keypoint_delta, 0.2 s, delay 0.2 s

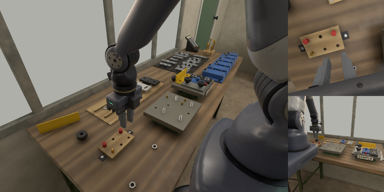R -51 343 372, 0 100 0, 59 0 81, 24. Base. Camera 438, 1 54 84, 100 -2 0

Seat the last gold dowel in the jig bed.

R456532444499499498499500498 B500500500
